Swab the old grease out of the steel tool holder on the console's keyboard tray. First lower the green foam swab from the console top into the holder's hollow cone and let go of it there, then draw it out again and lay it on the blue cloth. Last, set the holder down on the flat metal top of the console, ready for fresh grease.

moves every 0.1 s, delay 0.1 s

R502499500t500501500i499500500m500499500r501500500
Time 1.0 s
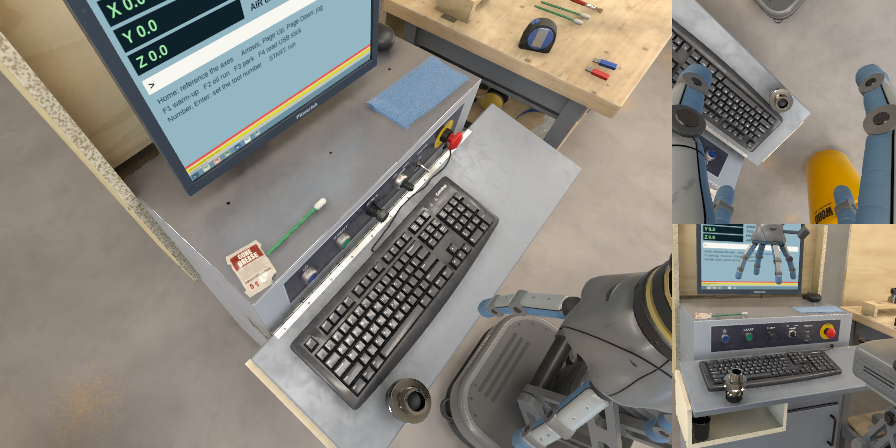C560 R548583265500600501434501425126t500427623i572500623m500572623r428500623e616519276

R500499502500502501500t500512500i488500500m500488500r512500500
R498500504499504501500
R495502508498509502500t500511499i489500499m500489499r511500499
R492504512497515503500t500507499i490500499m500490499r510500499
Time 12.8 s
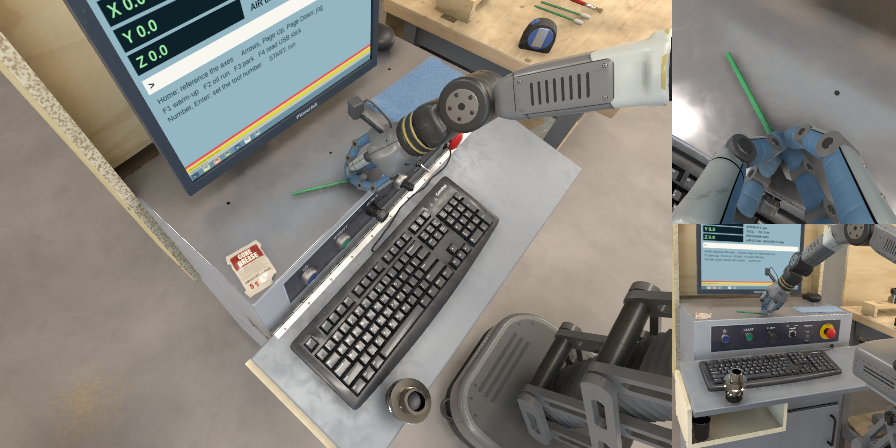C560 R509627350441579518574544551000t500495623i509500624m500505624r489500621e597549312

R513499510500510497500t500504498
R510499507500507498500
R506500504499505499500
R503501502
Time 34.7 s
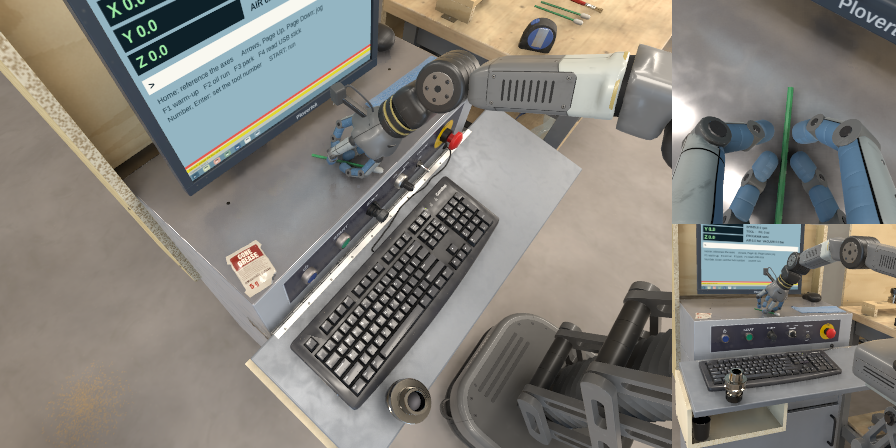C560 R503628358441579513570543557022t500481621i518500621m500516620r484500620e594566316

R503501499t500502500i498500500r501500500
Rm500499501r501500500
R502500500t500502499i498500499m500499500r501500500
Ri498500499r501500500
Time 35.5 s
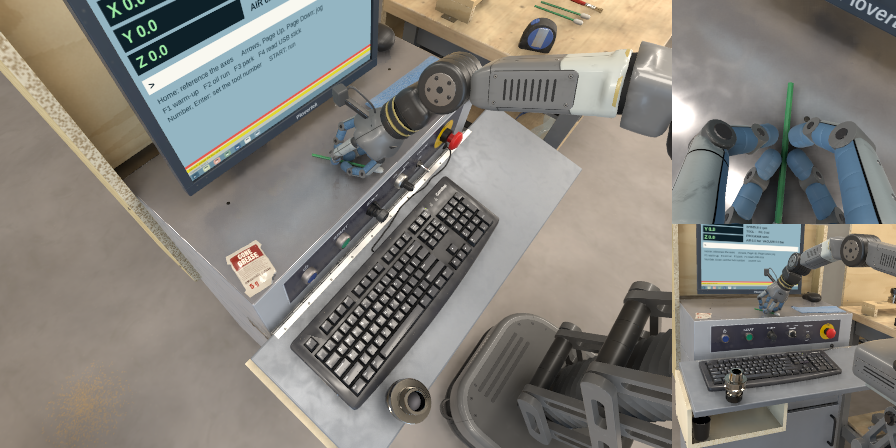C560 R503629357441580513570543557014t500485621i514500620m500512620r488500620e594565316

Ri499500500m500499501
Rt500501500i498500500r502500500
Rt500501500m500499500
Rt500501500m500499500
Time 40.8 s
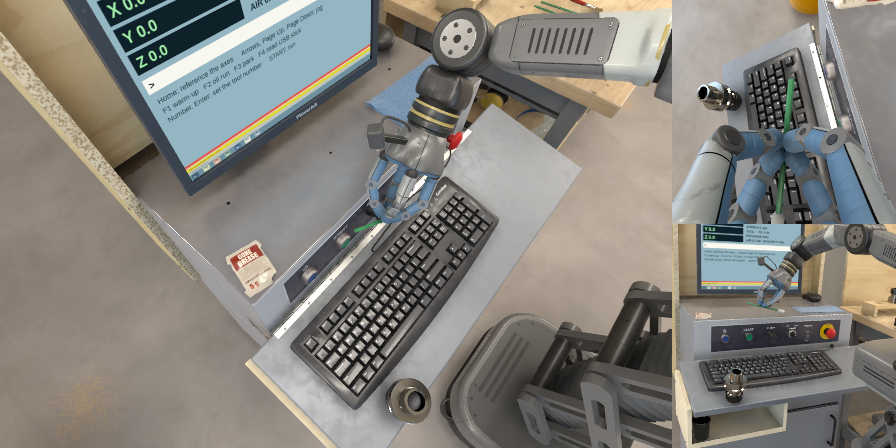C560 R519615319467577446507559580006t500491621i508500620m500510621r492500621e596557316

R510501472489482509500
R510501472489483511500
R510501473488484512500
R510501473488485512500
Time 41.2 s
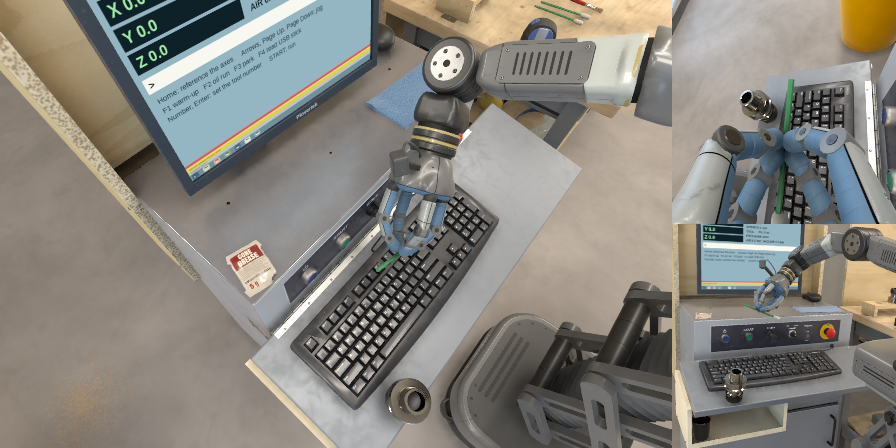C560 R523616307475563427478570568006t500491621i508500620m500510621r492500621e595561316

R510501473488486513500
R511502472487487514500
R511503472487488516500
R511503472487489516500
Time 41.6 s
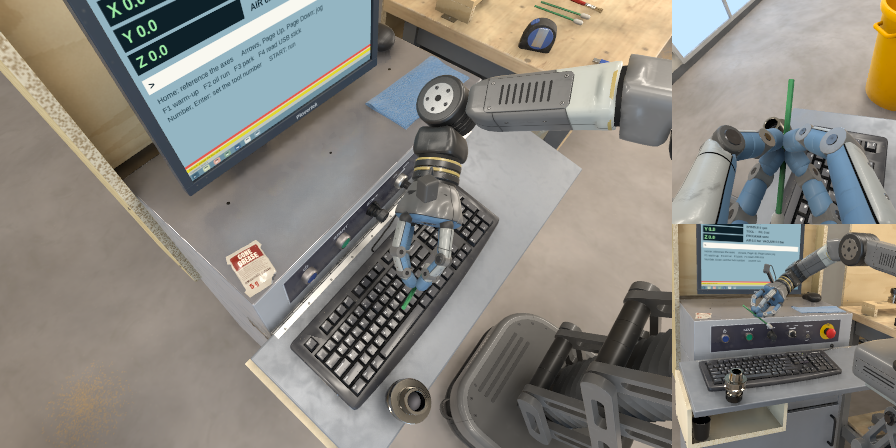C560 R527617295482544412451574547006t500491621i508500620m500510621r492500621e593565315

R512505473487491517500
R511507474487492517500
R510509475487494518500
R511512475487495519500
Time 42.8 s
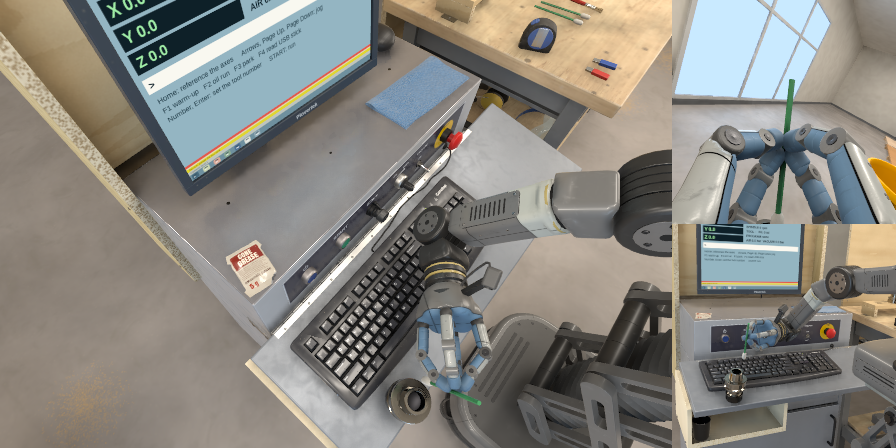C560 R537627267491488401406535504006t500491621i508500620m500510621r492500621e589587306

R502498500
hold
hold
hold
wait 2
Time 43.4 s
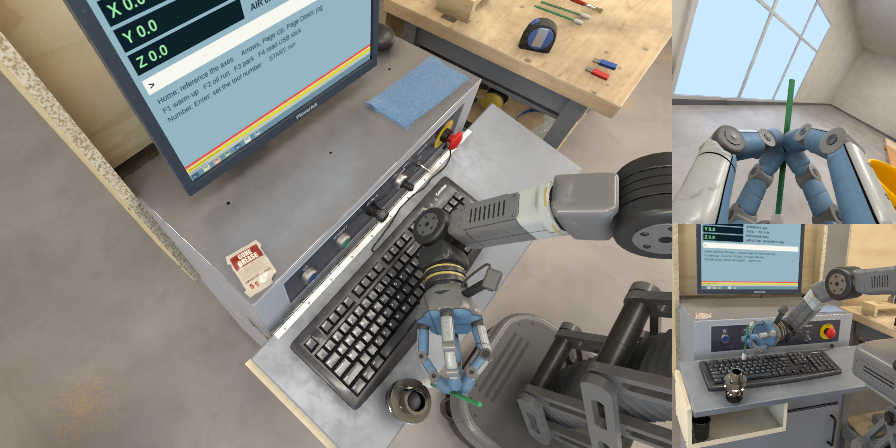C560 R537627266492488401406535504006t500491621i508500620m500510621r492500621e589587306

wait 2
R501500497500500501500
R501503494501500502500
R501507489502501502500
R501509486502501503500
R501510487503500505500
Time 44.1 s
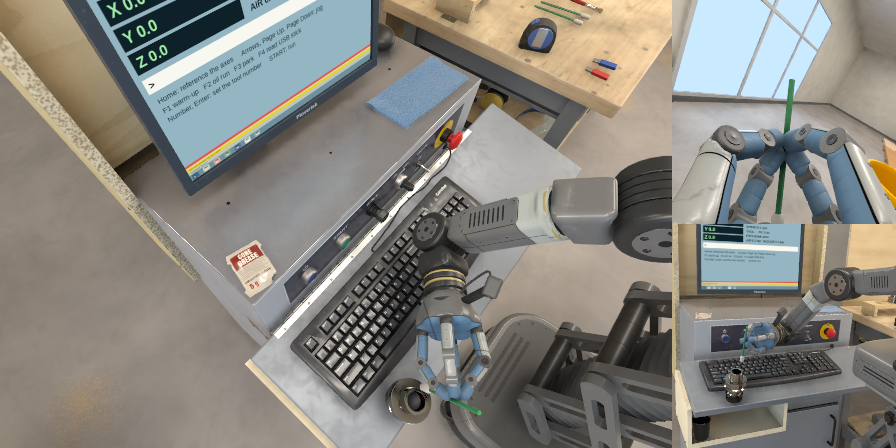C560 R537630263491490401406533505006t500491621i508500620m500510621r492500621e588588303

R502512490505500506500
R504513493507501508500
R504512496508501509500
R504511498509500510500
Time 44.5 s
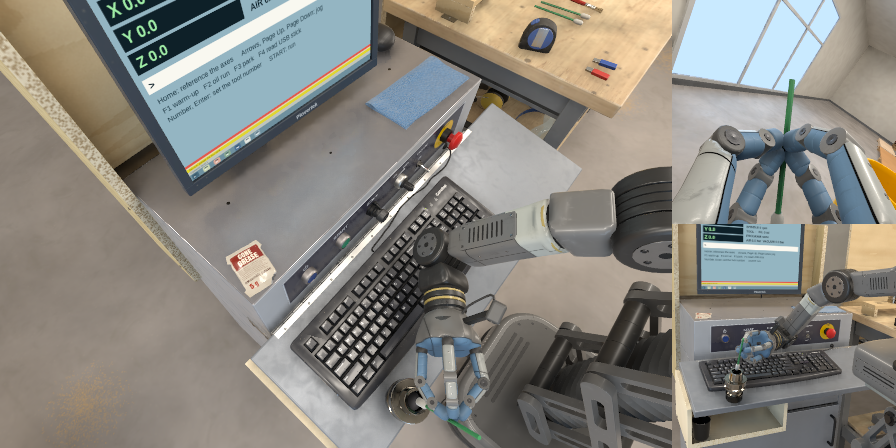C560 R537635259491496400403524507006t500491621i508500620m500510621r492500621e588588302

R504511498510499510500
R504510498510499510500
R503509498509500510500
R503506498507500508500
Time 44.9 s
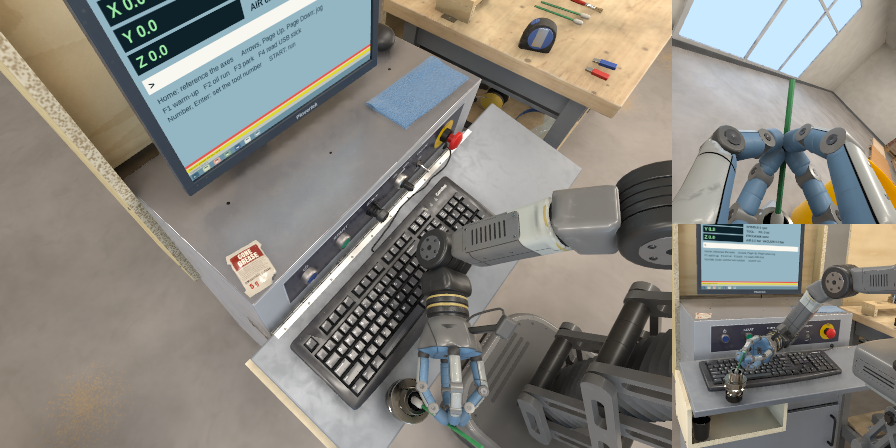C560 R539641258492510401401506509006t500491621i508500620m500510621r492500621e587584302

R503503499504499505500
R502501499502499502500
hold
hold
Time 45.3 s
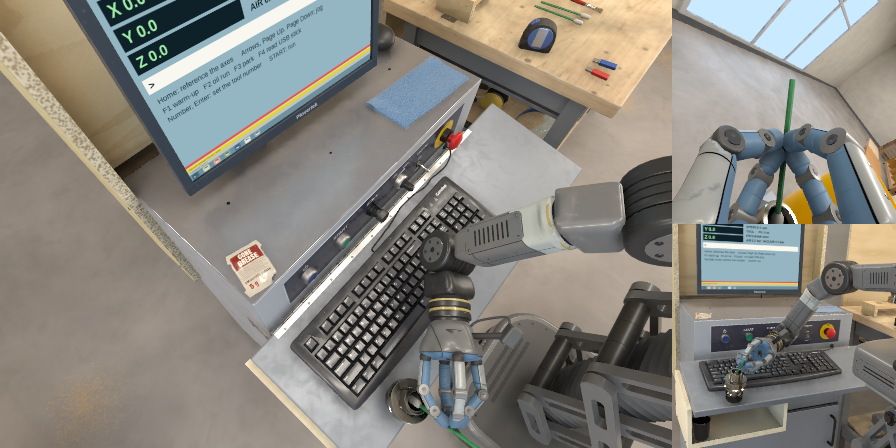C560 R539643258492515401400500508006t500491621i508500620m500510621r492500621e587583301

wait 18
Rt500499500i501500500m500498499r501500499
Rt500493501i508500502m500506501r493500501
Rt500484502i517500503m500515502r484500502
Rt500482502i519500503m500519502r480500502
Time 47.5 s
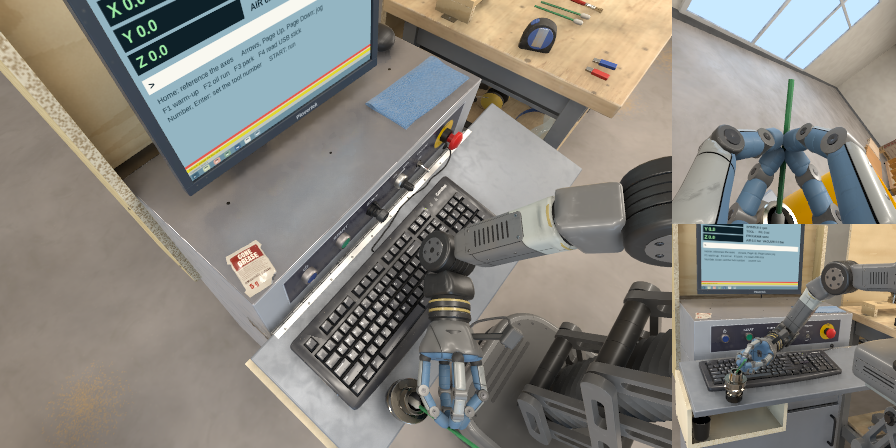C560 R539643258492515401400500508011t500487622i511500621m500511621r489500621e587583301

Rt500487501
hold
Ri504500500
hold
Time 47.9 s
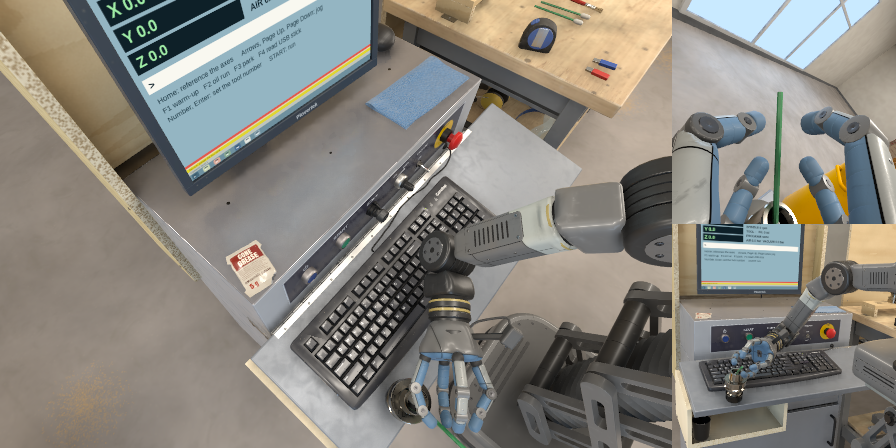C560 R539643258492515401400500508043t500472623i527500623m500528623r472500623e587583301

hold
hold
R500501497498499500500t500502499i497500499m500497499r502500499
R500504494496498499500t500505499i492500498m500492498r507500498
R500506492496498498500t500504500i495500500m500495500r504500500
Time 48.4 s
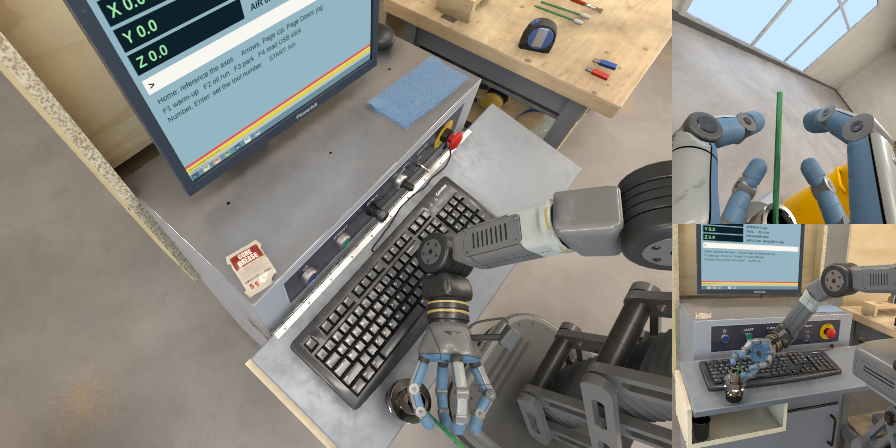C560 R539644256493512401400501507040t500473622i526500622m500526622r473500622e587587300

R500504493496498499500t500503501r503500501
R501502496t500499501i501500501m500501501r499500501
R502500499499499500500t500504499i494500499m500494499r505500499
Rt500501500i501500500m500500501r500500501
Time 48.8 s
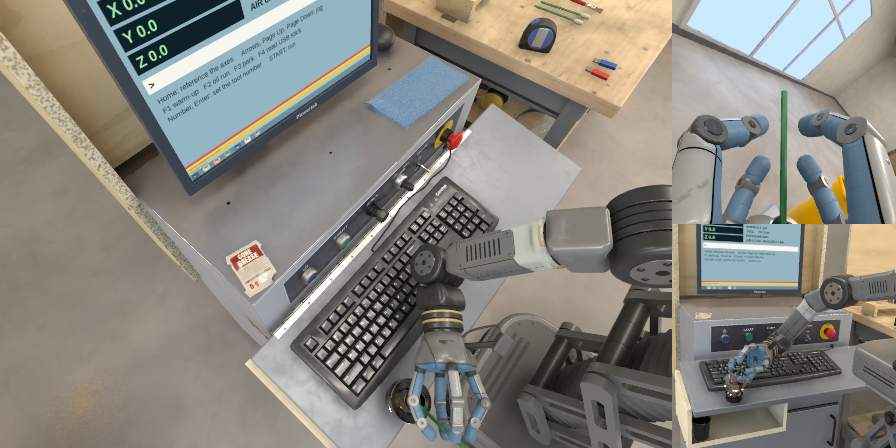C560 R538646254496508400400502505035t500475623i523500623m500523623r476500623e588592299

Rt500504499i495500499m500495499r505500499
Rt500503501i497500501m500497501r503500501
Rt500504500m500495500r505500500
Rt500504501i497500501
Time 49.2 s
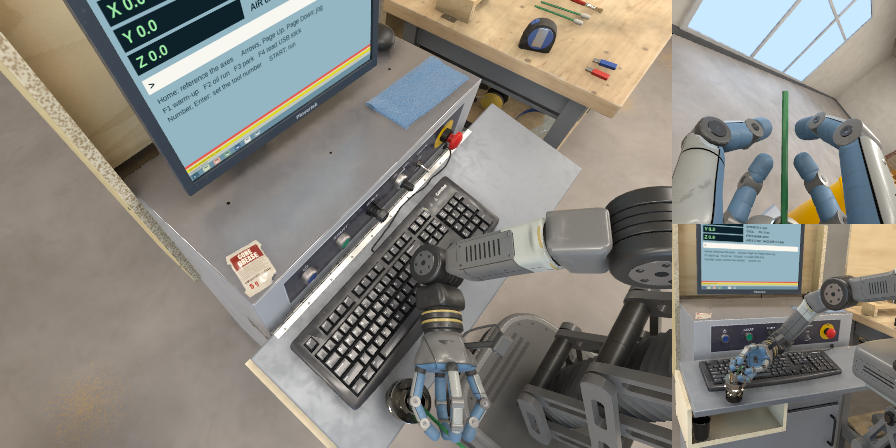C560 R538646254496508400400502504027t500479623i520500623m500520623r479500623e588593299

Rt500505500i495500500m500495500r505500500
Rt500505500i494500500m500495500r505500500
Rt500505500i494500500m500495500r505500500
Rt500505500i494500500m500495500r505500500
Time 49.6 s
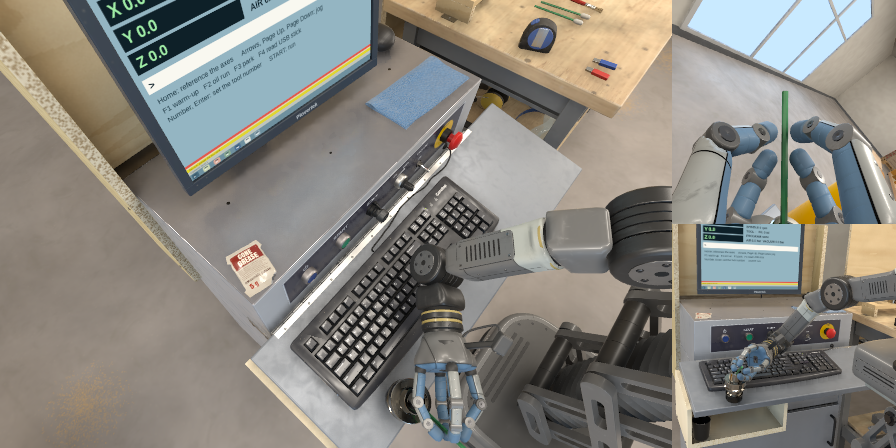C560 R538646254496508400400502504017t500485623i515500623m500515623r484500623e588593299

Rt500505500i494500500m500495500r505500500
Rt500505500i494500500m500495500r505500500
Rt500505500i494500500m500494500r506500500
Rt500505500i498500499m500496500r506500500
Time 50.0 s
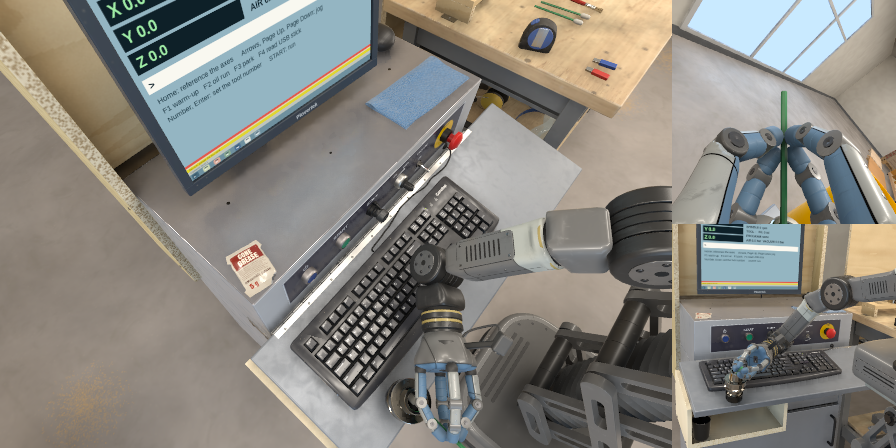C560 R538646254496508400400502504006t500490624i510500625m500510624r489500624e588593299

Rt500502499i495500498m500496498r503500499
Rt500505496i490500494m500491494r508500495
Rm500490494
Rt500504497i493500496m500493496r506500496
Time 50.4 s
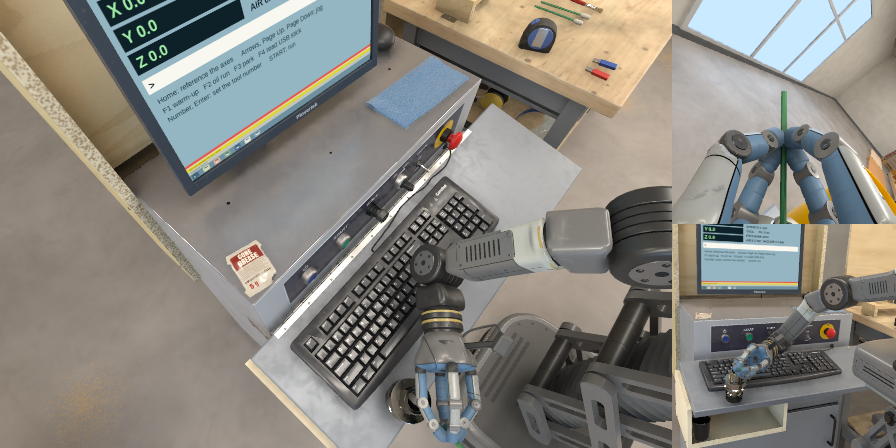C560 R538646254496508400400502504004t500492623i508500624m500509624r490500624e588593299

hold
Ri494500497
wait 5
R501499501i493500497m500493496r507500496
hold
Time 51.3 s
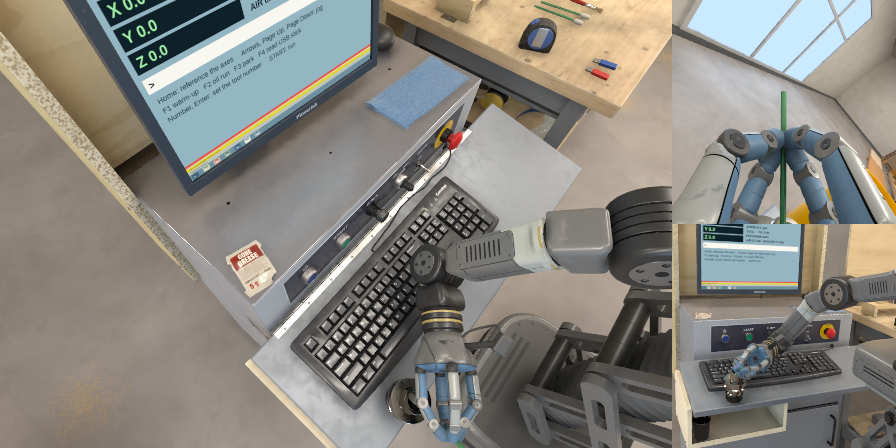C560 R538646254496508400400502504004t500492623i508500623m500509623r490500623e588593299

Rm500492496
R501499500t500505498i492500496r508500496
R501498500
R502497500499500499500m500491495
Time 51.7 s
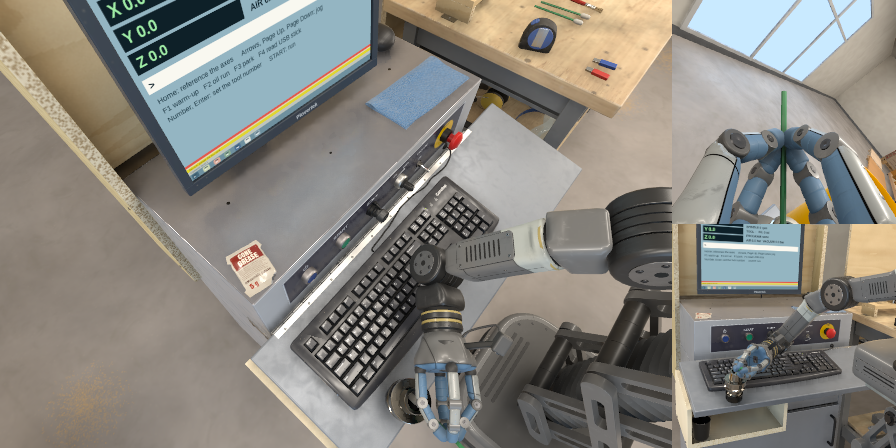C560 R538646254496508400400502504003t500492623i508500624m500509623r491500623e588593299

R503494499498500499500
R504492497498500498500r509500495
R505489496497500497500
R506487495495500497500
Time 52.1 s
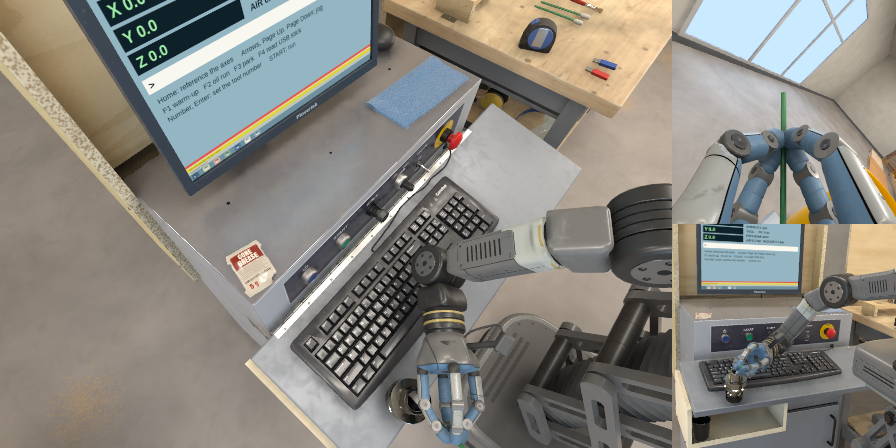C560 R539644254496506400400505504003t500492623i508500624m500509623r491500623e588591299

R506484495495500496500
R506481497496500495500
R506477501497501494500t500503498i494500497m500493496r506500497
R505473506500503493500t500502499i495500498m500495497r505500498
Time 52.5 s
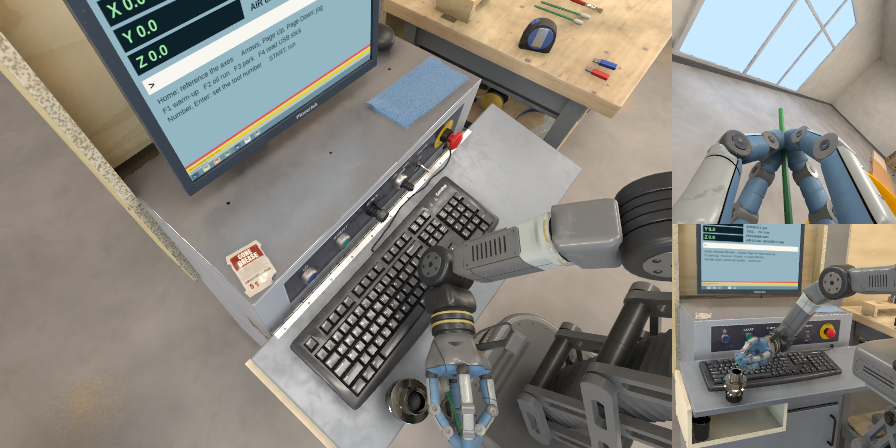C560 R541637252496500400401512504001t500493623i507500623m500508623r492500622e587585298

R504470514503506491500
R502470524506508489500
R500473534507509488500
R499479542508510488500
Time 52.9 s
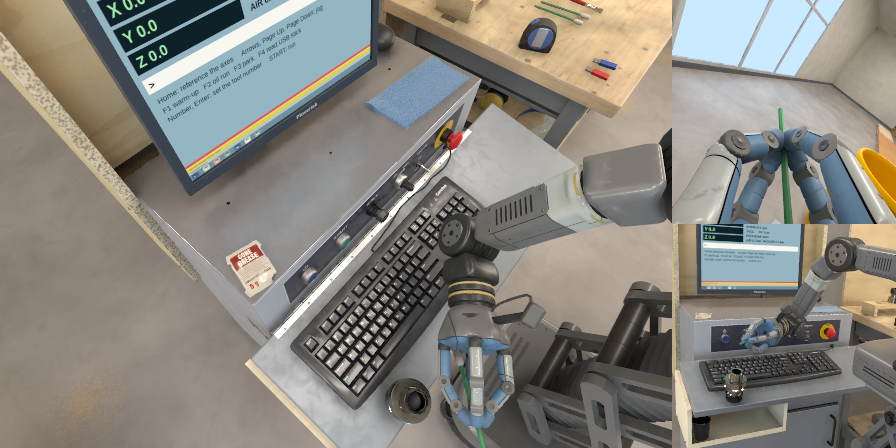C560 R541625260486507401405526515002t500492623i507500623m500508623r492500623e588568302

R498486549508511487500
R498491553508513487500
R498494554508514488500
R498494554507515488500
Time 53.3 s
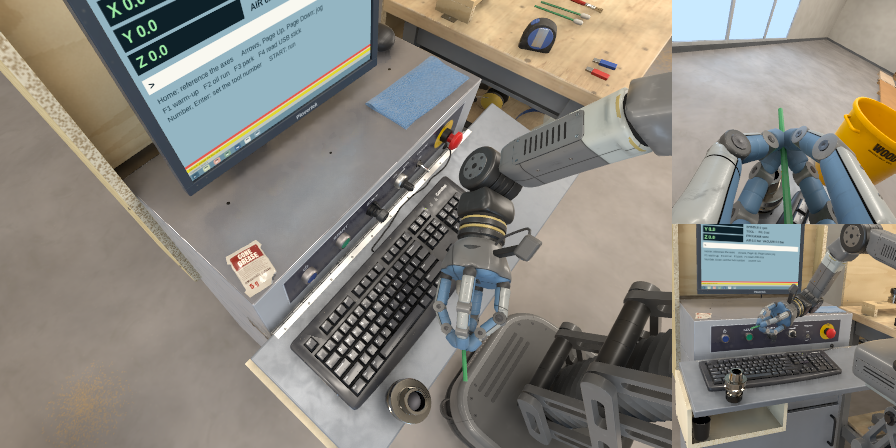C560 R540620281471522407416540536002t500492623i507500623m500508623r492500623e594556312

R497494554506516488500
R497495554505516488500
R498495554505517489500
R498494554504518489500
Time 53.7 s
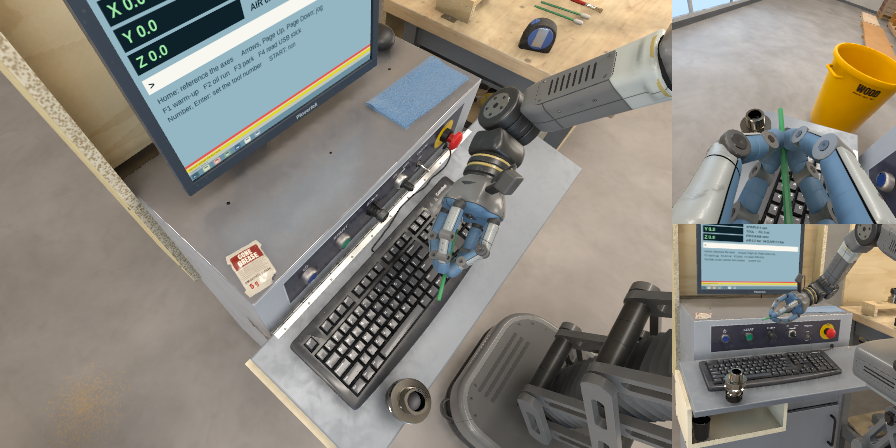C560 R537619308454538420438551560002t500492623i507500623m500508623r492500623e603550322

R497494554503519490500
R497495554503520491500
R497495554503521491500
R497494553502521492500t500504497i494500496m499494497r506500496
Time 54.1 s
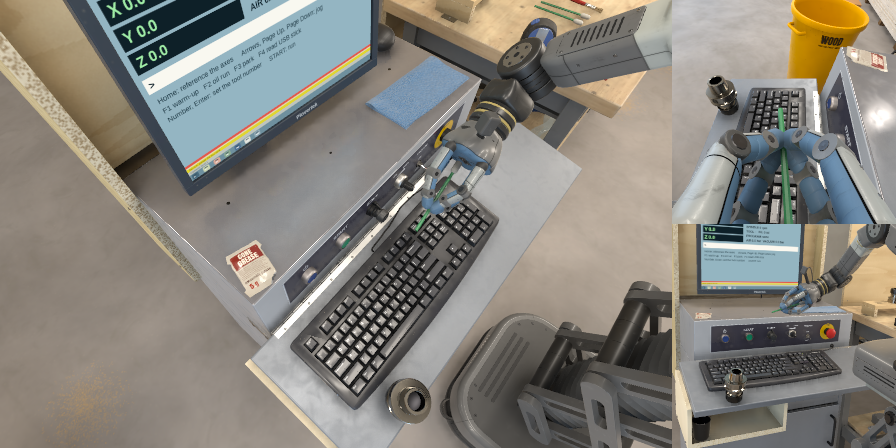C560 R536617329441548435463555575002t500492623i507500623m500508623r492500623e608549326

R497494552501521493500i493500496m499493497r507500496
R497495552501522493500t500505498m499493497
R497496552501522494500t500504498m499492496
R498496551500522496500m499492496
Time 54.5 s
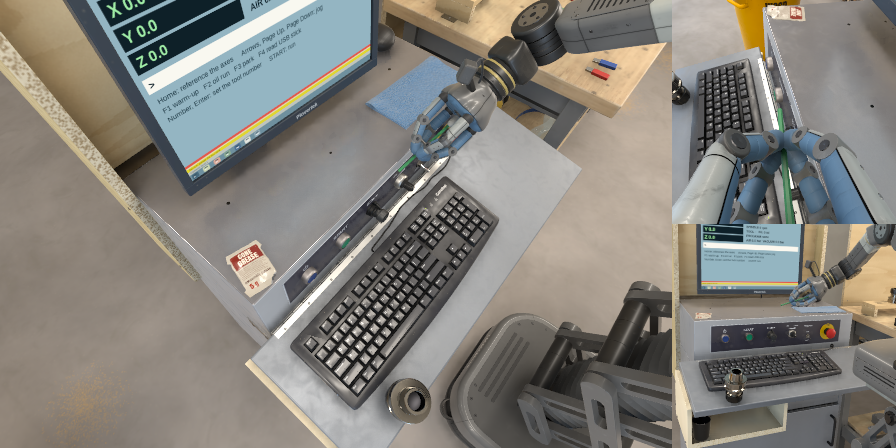C560 R533616356428557460498556583001t500493622i506500623m500508623r492500622e613550332

R497497550500523497500m499492496
R497499551500523497500
R498502549499522498500
R498504548499522499500
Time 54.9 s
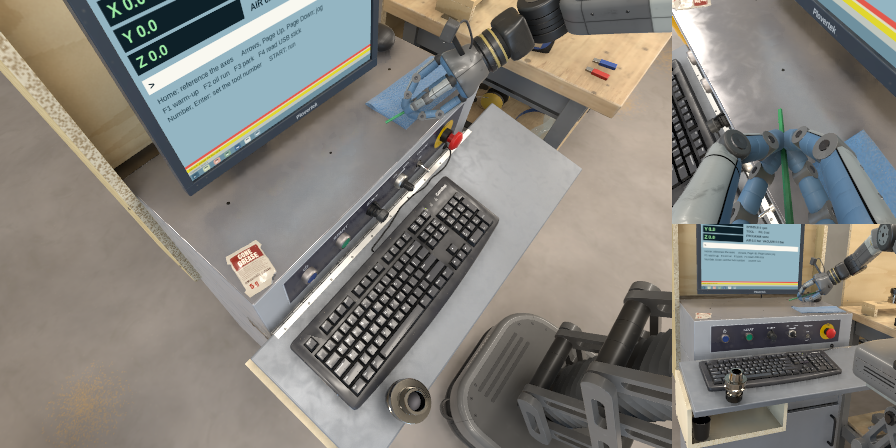C560 R532616376422560482525556579001t500493622i506500623m500507623r492500622e614554334

R498506543500520500500
R498506535500517501500
R499505525500513501500
R500503516500509501500
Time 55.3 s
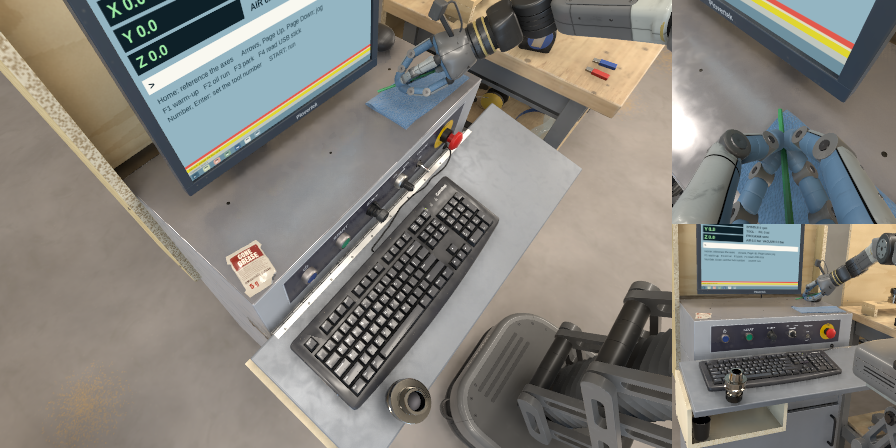C560 R531618394420560503545557569001t500493622i506500623m500507623r492500622e614563338

R501501509500505500500t500503499i496500498m499495498r505500498
R501499503500502500500m499495498
Rm499495498
R501499499m499495497
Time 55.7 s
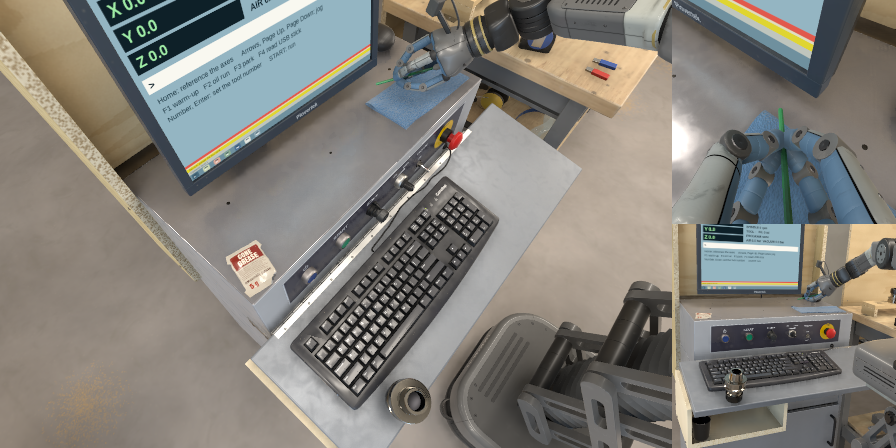C560 R531619397420560508549557566002t500493623i507500623m500508623r491500623e614566338

Rm499494496
Rm499494496
R501500499m499495497
R501502499m499495497
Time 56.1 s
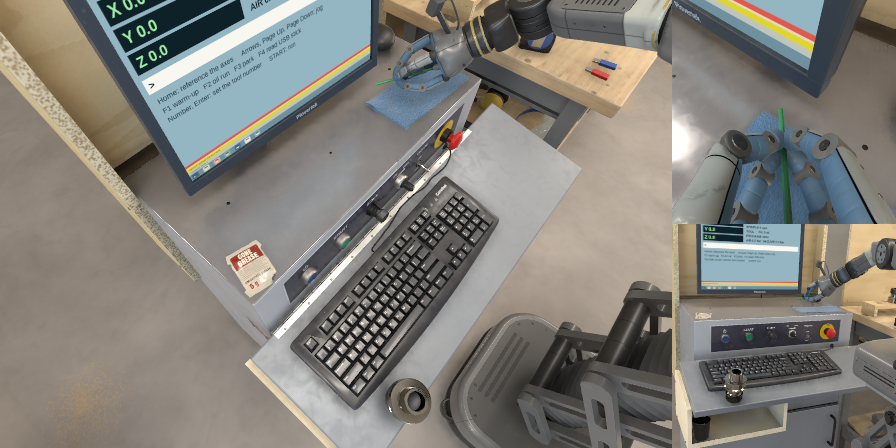C560 R530619397420560508549557566002t500493623i507500623m500508623r491500623e614567338

R502503499m499495497
R502503499m499495497
R502503499m499495498
R502503499m499495498r506500497
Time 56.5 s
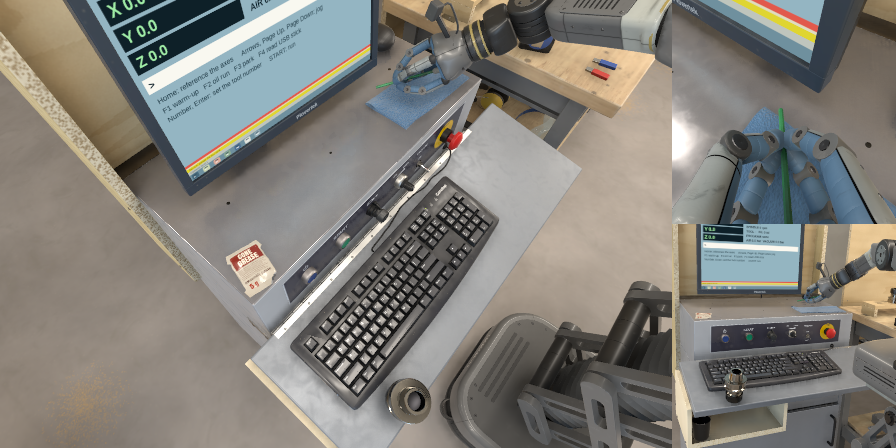C560 R531621397420560508549557566002t500493623i507500623m500508623r492500623e614567338

R502503499m499494498
R501503499m499494497
R501503499m499494497
R502503499m499494497
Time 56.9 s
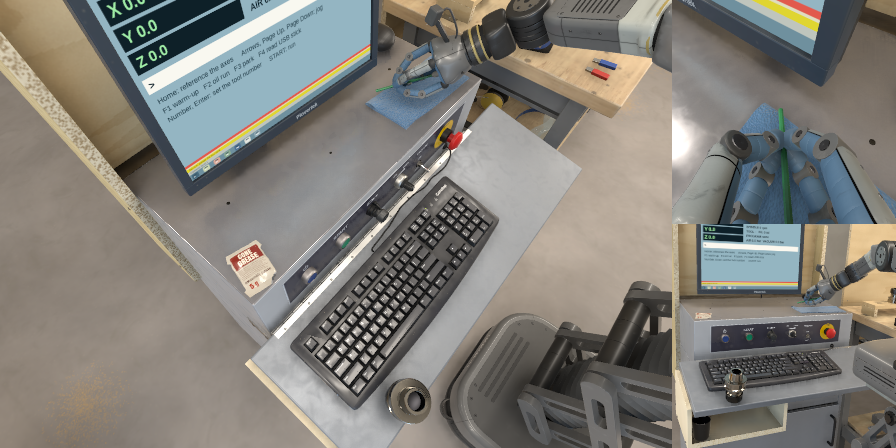C560 R531623397420560508549557566002t500493623i507500623m500508623r492500623e614569339

R502504499m499495497
R502504499m499495497
R501503500m499495497
R501503500m498494497
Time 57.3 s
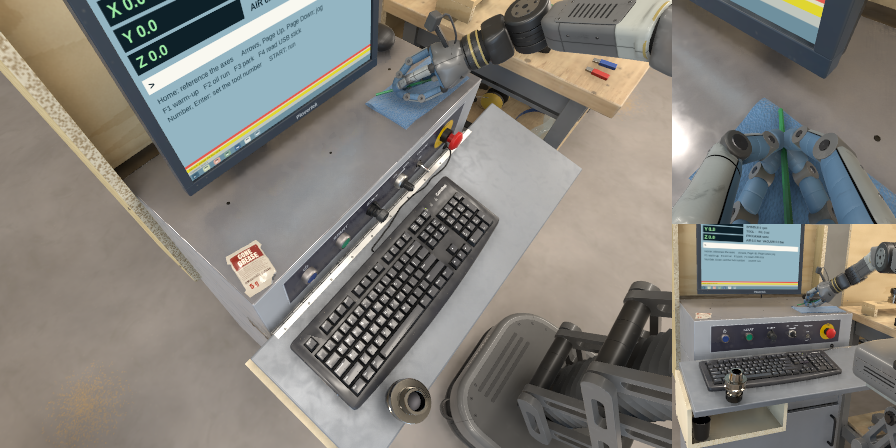C560 R531626397420560508549557566002t500493623i507500623m500508623r492500623e614570339

R501503499i496500498m498494497
R501503499m498494497
R501503499m498495497
R502503499m498495497
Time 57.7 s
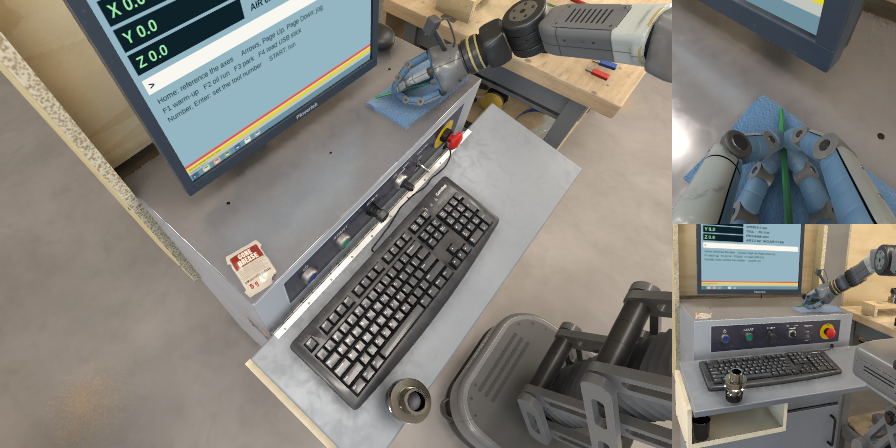C560 R531627397420560508549557566002t500493623i507500623m500508623r492500623e614571339

R501503499m498495497
R501503500m498494497
R501499499i493500496
Rt500504498m500493497
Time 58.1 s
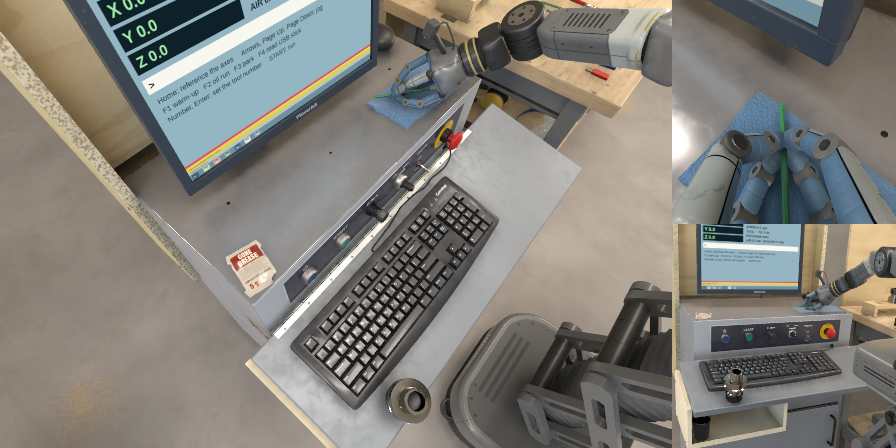C560 R531628397420560508549557566002t500493623i507500623m500508623r492500623e614572339

hold
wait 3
Rt500503498i494500497m500494497
R501498500
R501496500r505500497
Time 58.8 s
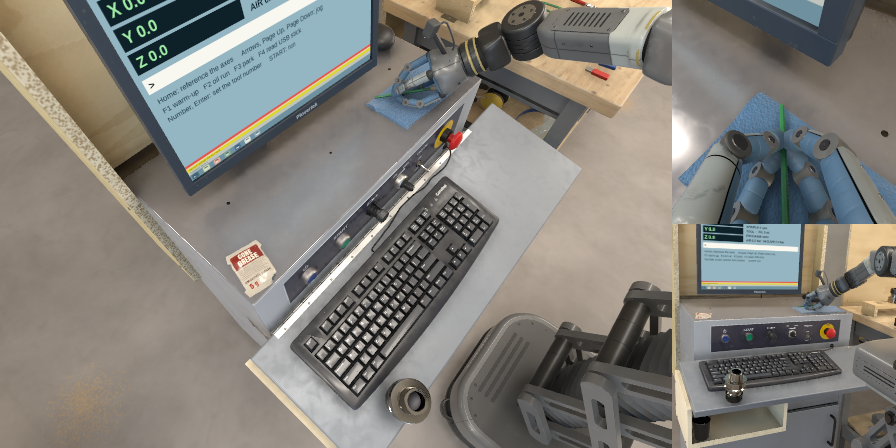C560 R531628397420560508549557566002t500493623i506500623m500508623r492500623e614572339

Rt500500499i498500498m500497498r502500498
Rt500495500i505500499m500504499r497500499
Rt500492500i509500500m500508500r493500500
Rt500492501i510500501m500509501r493500501
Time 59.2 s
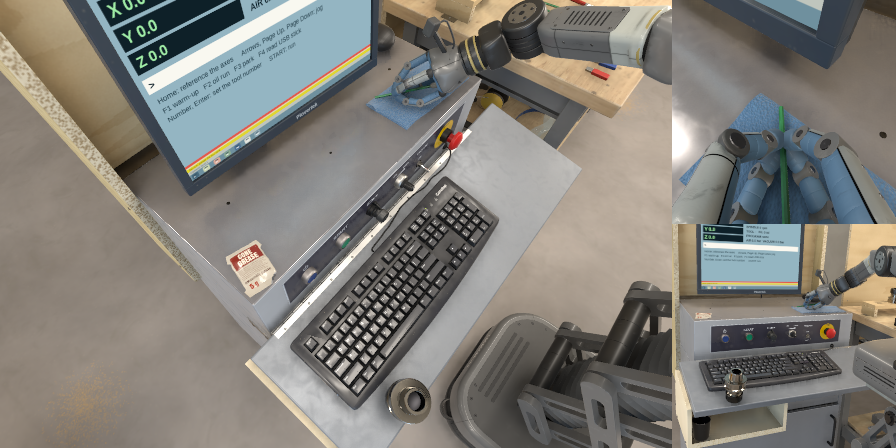C560 R531628397420560508549557566003t500491622i507500622m500508623r491500622e614572339

Ri507500501
Rr495500502
hold
Rt500497500i503500500m500507501r492500501
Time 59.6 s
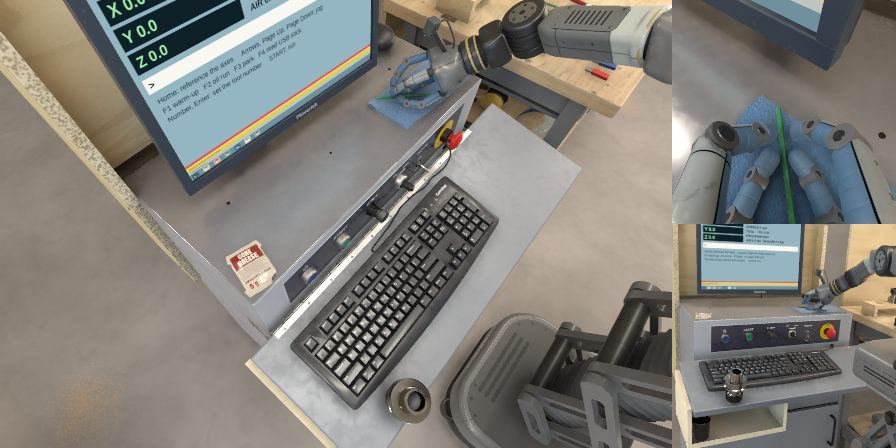C560 R531627397420560508549557566018t500484623i516500623m500515623r486500623e614572339

R501498499r492500501
R502496499t500495500i505500500m500511501r489500501
R502495499i505500500m500511500r489500501
R501494500r491500500
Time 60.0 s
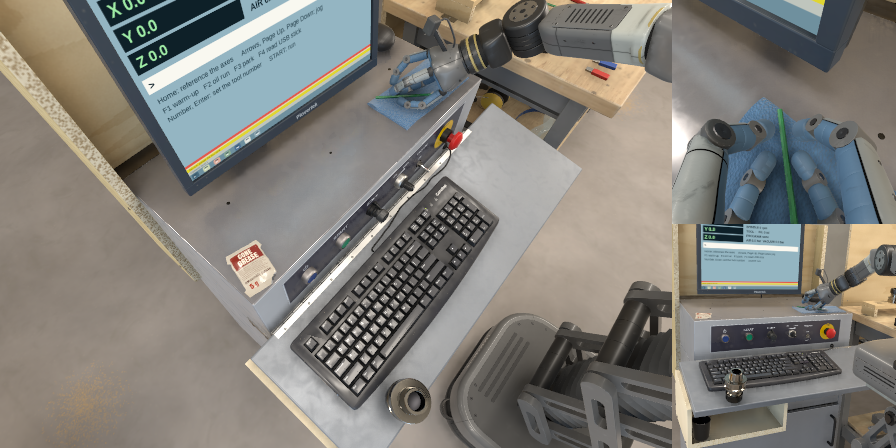C560 R531627397420560508549557566028t500480623i519500623m500521623r479500623e614570339

R501495499i502500500m500506500
R501497499m500501500r499500500
Rm500496500r504500500
Rr505500500
